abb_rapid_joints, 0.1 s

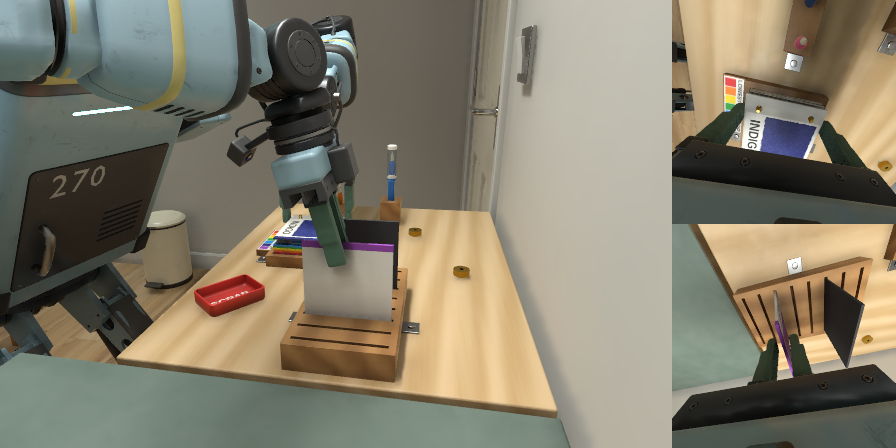R joints 137 26 -103 99 -88 74 -120, 557 -82 118, 25 7 -97, -21 98 2, 17. L joints 144 46 -118 129 96 -71 1, 397 188 55, 1 -1 -100, 98 21 1, 103. Torso joints 359. Base. Camera 755 -526 320, -39 86 -33, 91 40 -2
T_ROB_R: MoveAbsJ [137.4,26.4,-103.4,98.9,-88.4,73.6,-119.7], vmax, fine, tool0;
T_ROB_R: g_MoveTo 17.2;
T_ROB_L: MoveAbsJ [144.1,45.6,-118.1,129.4,95.8,-70.9,0.8], vmax, fine, tool0;
T_ROB_L: g_MoveTo 103.4;
Set_torso [358.8];
Set_base [0.0,0.0,0.0];

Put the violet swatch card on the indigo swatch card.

T_ROB_L: MoveAbsJ [143.9,44.9,-117.9,129.5,96.1,-71.1,1.5], vmax, fine, tool0;
T_ROB_L: g_MoveTo 93.5;
Set_base [0.0,0.1,0.0];
